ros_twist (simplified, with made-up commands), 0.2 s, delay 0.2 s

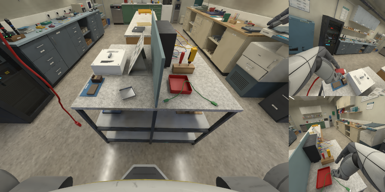R 517 -423 1340, 37 53 -76, 82 -57 0, 12, tips 15 31 134, 17 71 135, 7 47 80, -11 43 71. L 445 303 1422, 78 -12 -62, -16 -99 0, 7, tips 15 -32 134, 18 -62 136, 7 -49 67, -11 -46 60. Base. Head 0 48. Camera 132 -1 1411, 67 0 -74, 0 -100 0

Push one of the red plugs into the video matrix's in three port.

right_twist: {linear: {x: 0.000, y: 0.000, z: 0.000}, angular: {x: 0.00, y: 0.00, z: 0.00}}
right_gripper: {position: 0.012}
right_thumb: {thumb_x: 0.000, thumb_y: 0.000, thumb_z: 0.000}
right_index: {index_x: 0.000, index_y: 0.000, index_z: 0.000}
right_middle: {middle_x: 0.000, middle_y: 0.000, middle_z: 0.000}
right_ring: {ring_x: 0.000, ring_y: 0.000, ring_z: 0.000}
left_twist: {linear: {x: 0.000, y: 0.000, z: 0.000}, angular: {x: 0.00, y: 0.00, z: 0.00}}
left_gripper: {position: 0.000}
left_thumb: {thumb_x: 0.000, thumb_y: 0.000, thumb_z: 0.000}
left_index: {index_x: 0.000, index_y: 0.000, index_z: 0.000}
left_middle: {middle_x: 0.000, middle_y: 0.000, middle_z: 0.000}
left_ring: {ring_x: 0.000, ring_y: 0.000, ring_z: 0.000}
cmd_vel: {linear: {x: 0.000, y: 0.000}, angular: {z: 0.00}}
head: {pan: 0.00, tilt: 0.00}
